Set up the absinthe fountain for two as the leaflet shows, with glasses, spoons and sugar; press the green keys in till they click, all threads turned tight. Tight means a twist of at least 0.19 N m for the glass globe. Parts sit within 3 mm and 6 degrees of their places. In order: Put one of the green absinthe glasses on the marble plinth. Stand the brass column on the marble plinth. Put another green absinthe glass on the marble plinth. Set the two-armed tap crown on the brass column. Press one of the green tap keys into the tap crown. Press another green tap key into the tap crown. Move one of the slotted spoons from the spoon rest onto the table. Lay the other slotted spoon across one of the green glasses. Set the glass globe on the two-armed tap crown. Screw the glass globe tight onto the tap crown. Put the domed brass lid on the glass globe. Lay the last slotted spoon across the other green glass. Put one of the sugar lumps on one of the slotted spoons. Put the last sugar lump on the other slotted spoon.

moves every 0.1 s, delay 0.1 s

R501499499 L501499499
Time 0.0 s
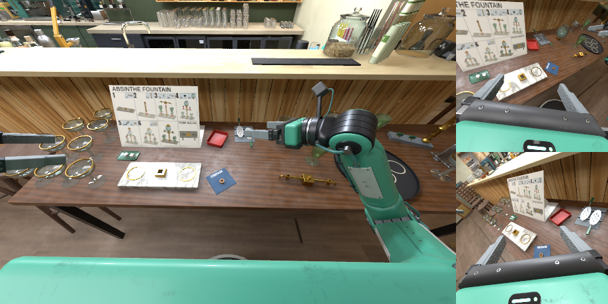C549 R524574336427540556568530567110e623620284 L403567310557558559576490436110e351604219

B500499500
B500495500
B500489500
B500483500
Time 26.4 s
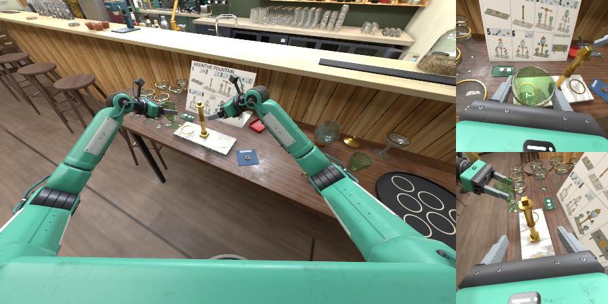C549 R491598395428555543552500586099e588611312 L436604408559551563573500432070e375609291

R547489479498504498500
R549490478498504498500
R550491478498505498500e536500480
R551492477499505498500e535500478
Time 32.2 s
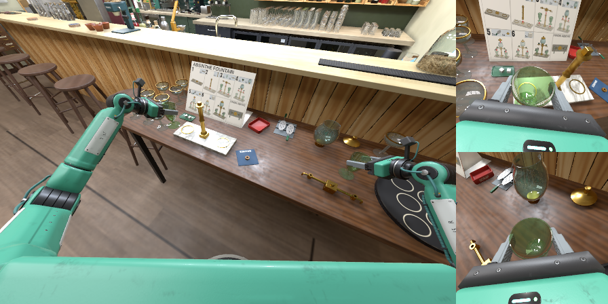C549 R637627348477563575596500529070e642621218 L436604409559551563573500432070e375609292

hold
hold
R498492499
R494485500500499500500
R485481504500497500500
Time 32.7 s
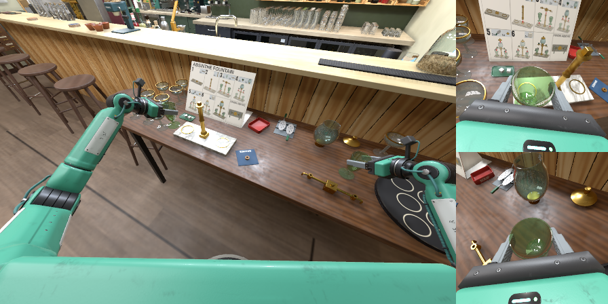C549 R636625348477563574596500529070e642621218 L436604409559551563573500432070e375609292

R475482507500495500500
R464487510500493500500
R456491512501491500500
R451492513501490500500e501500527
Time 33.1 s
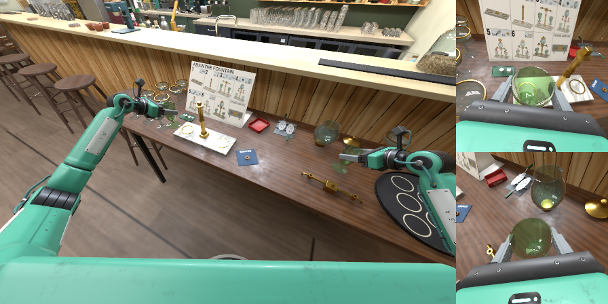C549 R624619352471563572593500538070e645617224 L436604409559551563573500432070e375609292

R450492513500490500500e499501530
R450493513500490500500e497502533
R450492513501490500500
R449492513501490500500
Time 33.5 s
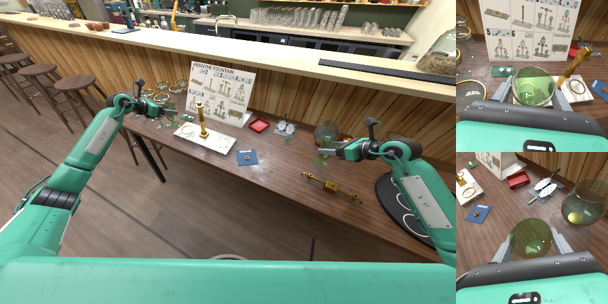C549 R602617359461563567586500551070e645617236 L436604409559551563573500432070e375609292

R450492514500490500500
R451493513500490501500
R452493512500490501500e479511538
R452493512501490500500
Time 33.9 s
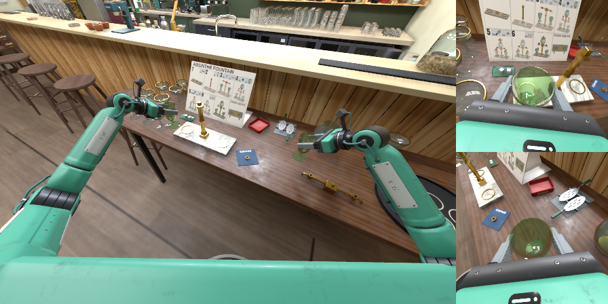C549 R581615365451563560578500563070e640620252 L436604409559551563573500432070e375609292

R451493513501490500500
R451494513500490500500
R451495513500489500500
R451495513500489501500
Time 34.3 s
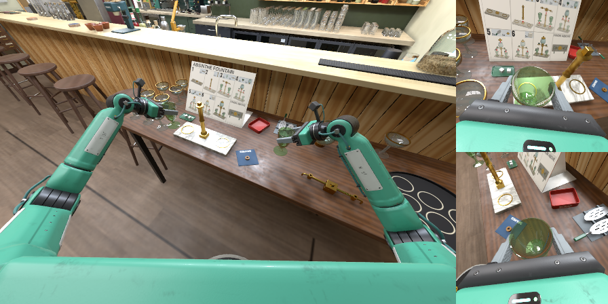C549 R559613372443563552567500574070e630623269 L436604409559551563573500432070e375609292

R451495513501489501500e468504536
R452497513501488500500e466502535
R451498513500488500500
R453499513500488500500
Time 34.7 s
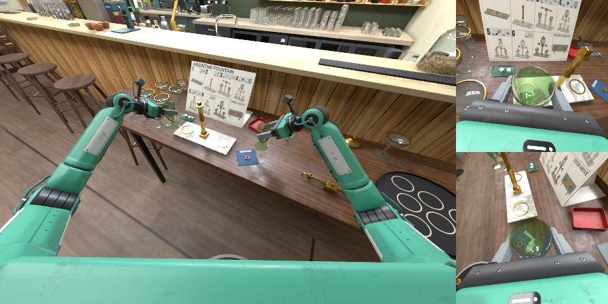C549 R538612378434563541552500585070e617624285 L436604409559551563573500432070e375609291

R455501513500488500500
R455503514501487501500
R457505514501486501500
R463506512500488500500e466493522
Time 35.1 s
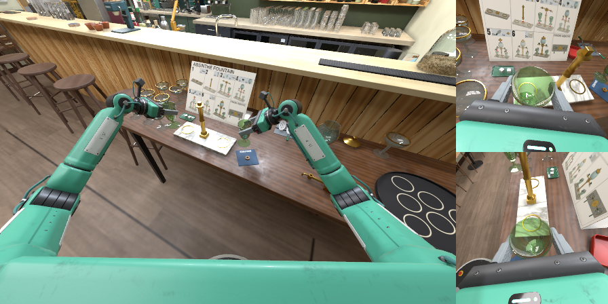C549 R517614385427563527535500594070e603621298 L436604408559551563573500432070e375609291

R473505508500491500500e472494517
R485502504500494500500
hold
hold
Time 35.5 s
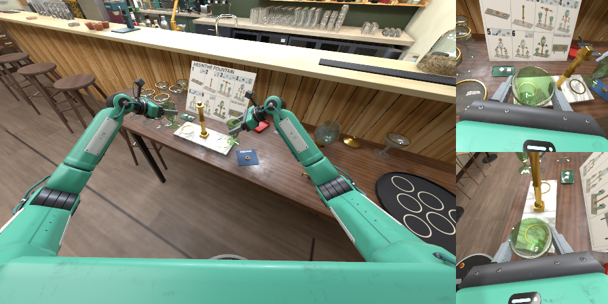C549 R507616388425563517523500597070e592619305 L436604408559551563573500432070e375609291

hold
hold
hold
R502499499
R503499499
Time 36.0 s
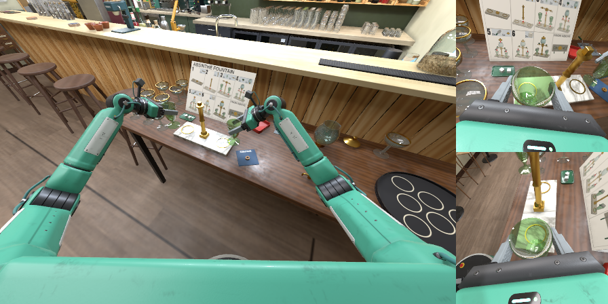C549 R507616388425563518523500597070e592619305 L436604408559551563573500432070e375609291

hold
hold
hold
R494499500
R487501502
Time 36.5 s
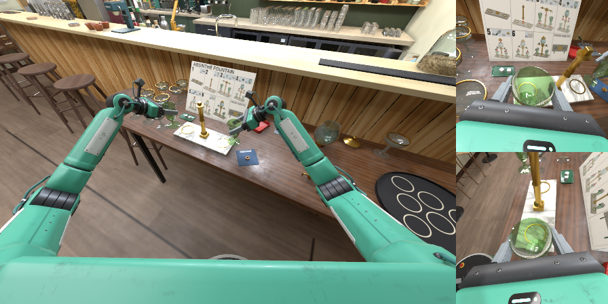C549 R507616389425563518523500597070e593619305 L436604408559551563573500432070e375609291

R481502504
R478502504
R479504504
R482505503
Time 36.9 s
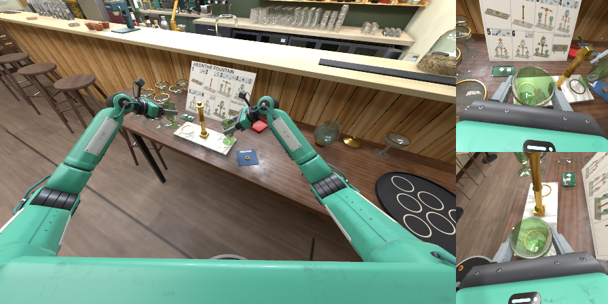C549 R500618391425563517523500597070e587618308 L436604408559551563573500432070e375609291

R487504503
R491502501
hold
R500499499
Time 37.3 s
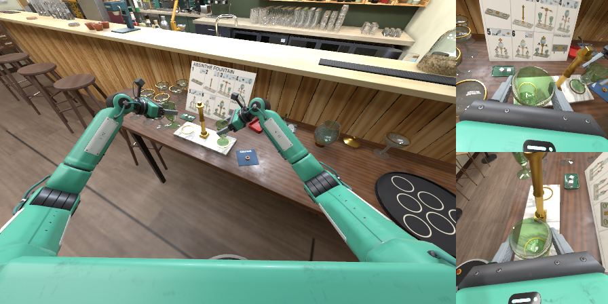C549 R493620392425563517523500597070e582618309 L436604408559551563573500432070e375609291

hold
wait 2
R501499498
R501500498
R501501499
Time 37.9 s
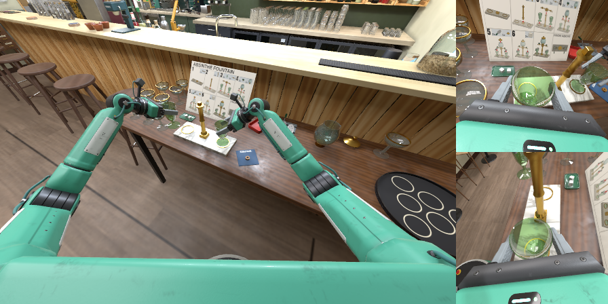C549 R493621392425563518523500597070e582618309 L436604408559551563573500432070e375609291

hold
R501500499
hold
R501500499
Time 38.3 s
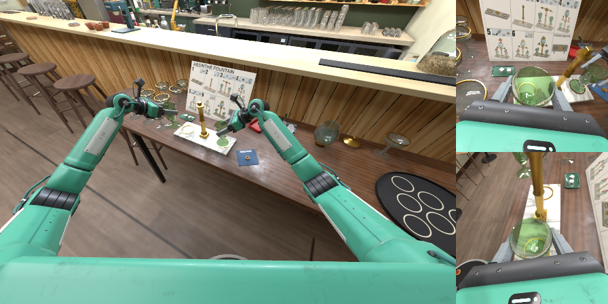C549 R493621392425563518523500597070e582618309 L436604408559551563573500432070e375609291

R501500499
R501500498
hold
R501500499
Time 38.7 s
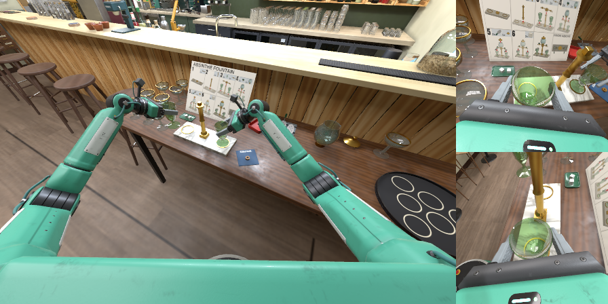C549 R493622392425563517523500597070e582618309 L436604408559551563573500432070e375609291

R501500499
R501500499
R501501499
hold
R501498499
hold
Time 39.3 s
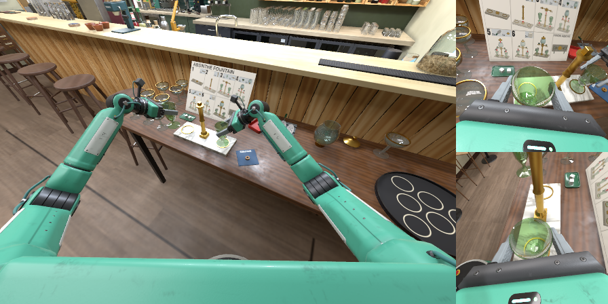C549 R493622393424563518523500597070e582619309 L436604408559551563573500432070e375609291

hold
hold
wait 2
R501499498501500501530 L503510501
R502498498 L505522504
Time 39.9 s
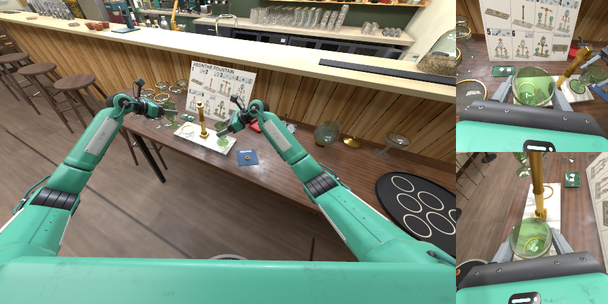C549 R493622392425563517523500597070e582618309 L436604408559551563573500432070e375609291

R509493497500500500500 L507527505500501500500
R517486496 L506525505
R525479493 L504515502
R530476490500500500468 L502504499
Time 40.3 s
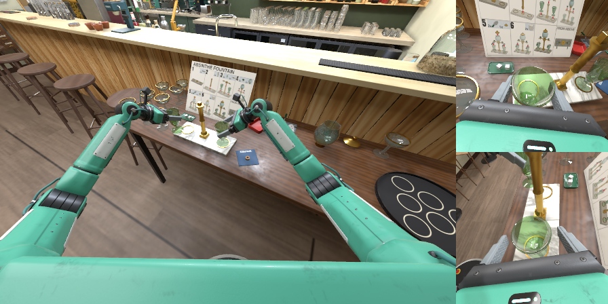C549 R496620392424563518523500597100e585618308 L438615411559551562572500431070e378613291

R535477487
R537481484
R540486479500499499500e529501487 L501498499
R543489474e531503482
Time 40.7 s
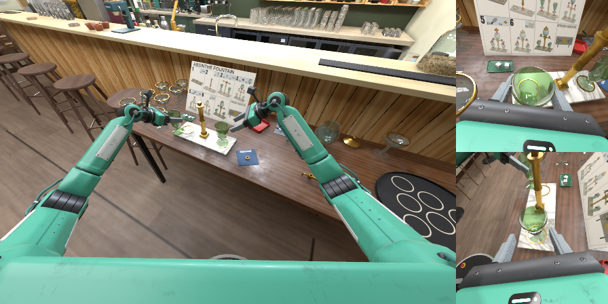C549 R511610386424563518523500597068e597616305 L438616411559551562572500431070e379614291

R544491472499500499500e533503479
R545493472e534502477
R543495473499501499500e533501475
R543496473e532500473
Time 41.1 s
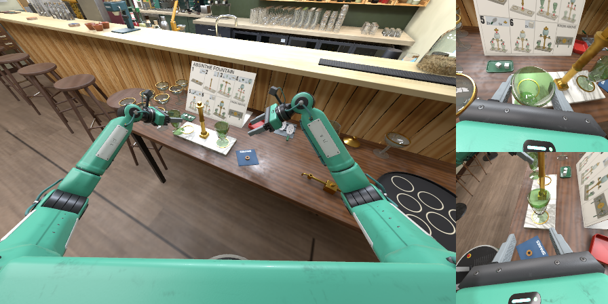C549 R529606375426564518523500597068e612618296 L438616411559551562572500431070e378614291

R544497472500501499500e532500470
R544499472500502499500
R544500472499502499500
R543501473499502499500
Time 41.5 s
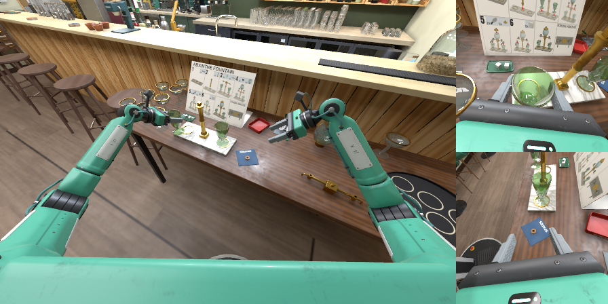C549 R548606363427566520526499597068e626618282 L438616411559551562572500431070e378614291

R543503473500503499500
R542505473500504499500
R542506473499504499500e524493458
R543508473499504499500e521493455
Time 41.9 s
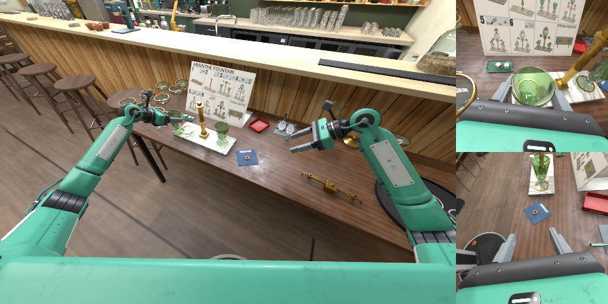C549 R567607351429567523531499595068e640614264 L438616411559551562572500431070e378614291

R544511473499505499500
R543513473500506499500
R542516473500506499500e511494451
R541518474499506499500e504500454
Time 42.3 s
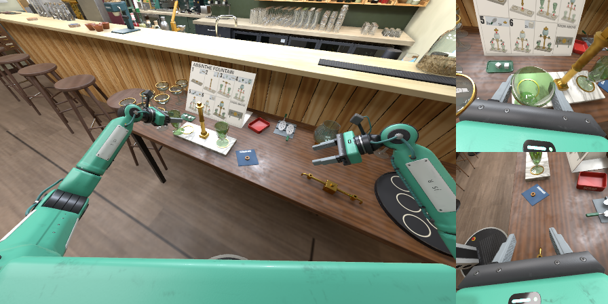C549 R585612340432568528538499592068e649610242 L438616411559551562572500431070e378614291

R539521475499507499500e497506457
R538524476499508499500e492511459
R536527478499509499500e488514463
R534528480499509499500e486514467
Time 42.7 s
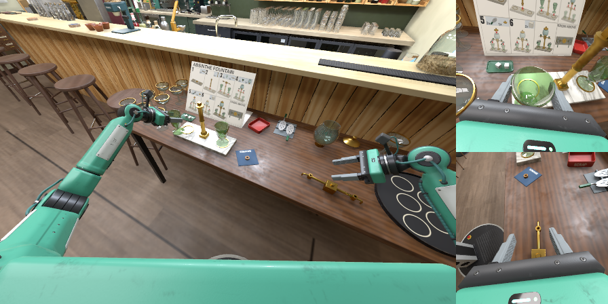C549 R603620329436569535548500588068e648612222 L438616412559551562572500431070e378614292

R528526483499508499500e486512473
R521521487499506499500
R511512493
R503504497500501499500
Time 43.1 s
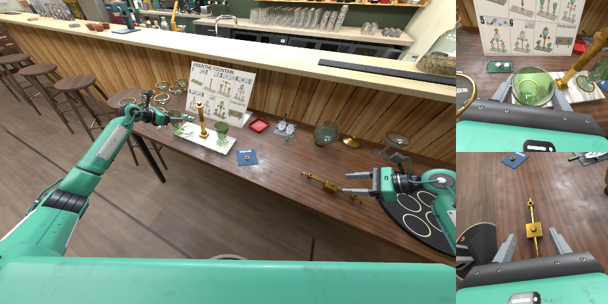C549 R615632322441570541557500582068e642617209 L438616412559551562572500431070e378614292

hold
hold
hold
hold
R499499499
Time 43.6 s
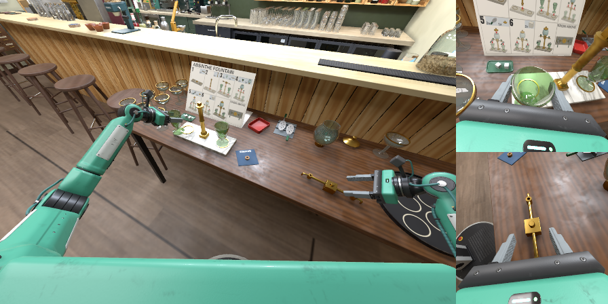C549 R616633321442570542558500581068e642618208 L438616412559551562572500431070e378614292

R498499499 L499498500
hold
hold
hold
R496504502 L506500504
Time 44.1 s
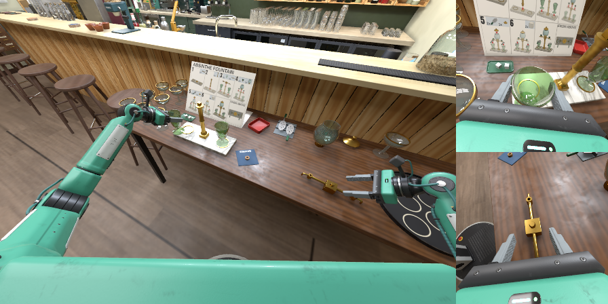C549 R616633321442570542558500581068e642618208 L438616412559551562572500431070e379614292

R492510506 L512502511
R489514508 L517504516
R488516509499501500500 L519505517
R488516508 L515505513
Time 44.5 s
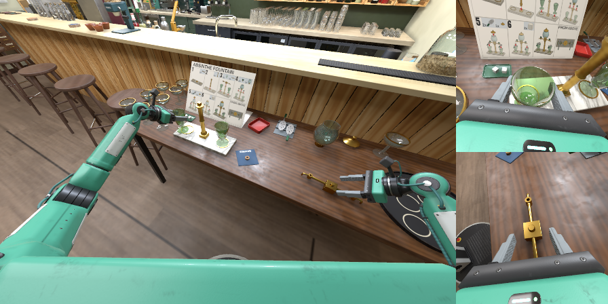C549 R612638324442570541558500581068e641619210 L444618417559551562572500431070e383614296

R489515506500500500500 L510503508
R491512504 L504501503
R493509503
hold
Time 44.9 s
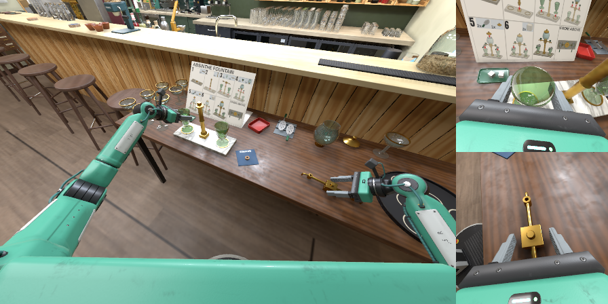C549 R608644327442571541558500581068e640621212 L447620421559551562572500431070e388614300

L500499498
hold
R500499499500500500460
R499499499500500500460
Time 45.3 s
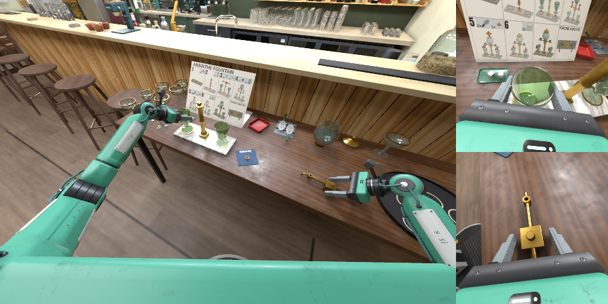C549 R608645328442571541558500581068e640621213 L448620421559551562572500431070e388614300

R499499499500500500460
R500499499500500500460
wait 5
L499499500
L499500500
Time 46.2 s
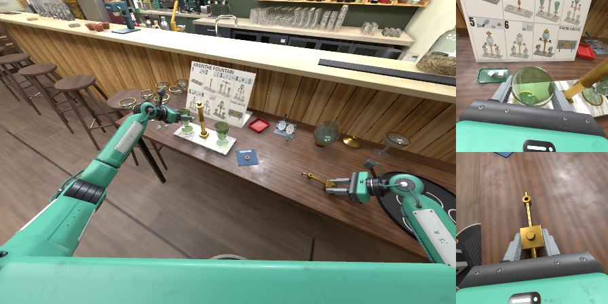C549 R608645328442571541558501581040e640621213 L448620421559551562572500431070e388614300

L500500499
L500500499
L500500499
L499500499
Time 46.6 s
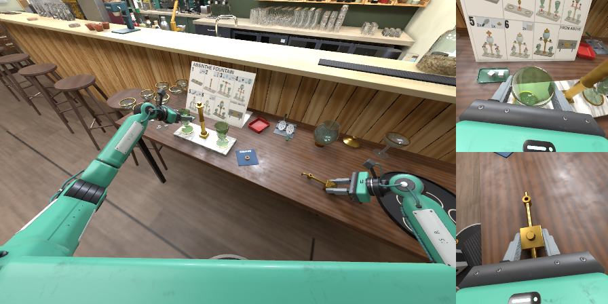C549 R608645328442571541558501581040e640621213 L448620421559551562572500431070e388614300

L499500498
L499500498
L500500499
L500500499
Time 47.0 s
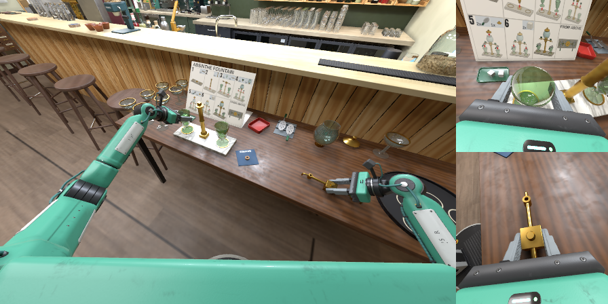C549 R608645328442571541558501581040e640621213 L447621421559551562572500431070e388614300

L500500499
L499500499
L499500499
hold
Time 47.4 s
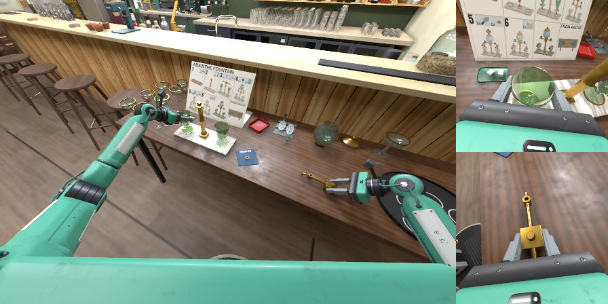C549 R608645328442571541558500581040e640621213 L447622421559551562572500431070e388614300

L500501499
L500502499
L499499499
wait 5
R498491500 L500499499500500501531
R494483501 L499499498
R485477506 L494495494500500500500
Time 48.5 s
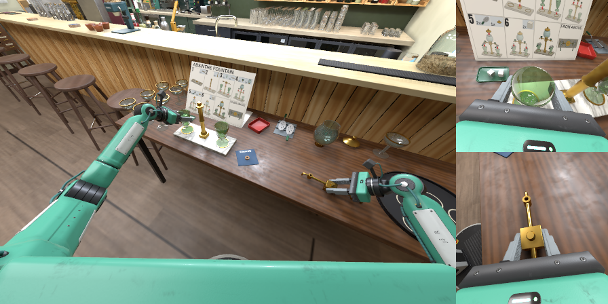C549 R608644328442571541559501581040e640621213 L447622421559552562573500431077e388614300

R475474510500499500500 L489490488
R464474514 L484485483
R457477517501498500500 L481482479500500500460
R454479519e498505540 L481483476500500500460
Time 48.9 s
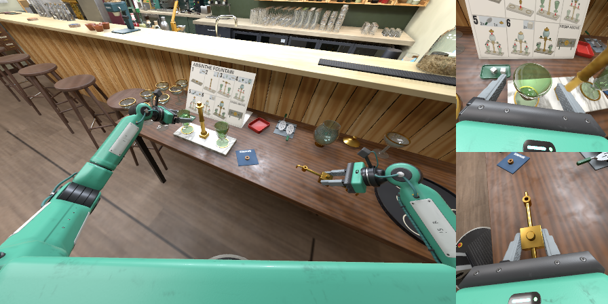C549 R597634332442571540558501582040e643619221 L444618417559552562573500431101e383614297

R454479520e494508544 L484486472500500500460
R453479519501499501500e490508546 L489490468500501500463
R453478519501498501500e486509549 L493494466
R453479519500498500500e481510551 L497497469
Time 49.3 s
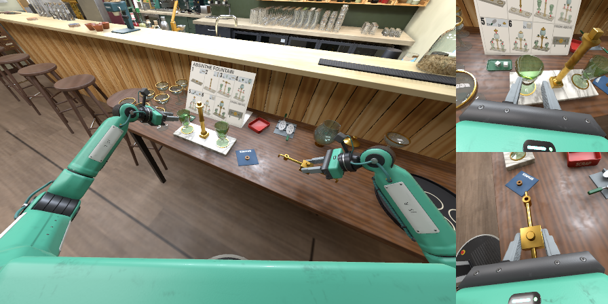C549 R578626341442571540556500583040e642621239 L437612405559552562573500431030e373612287

R454480519 L499498475
R454480519501499500500 L499498486
R454480519 L500499494
R455481519500499501500
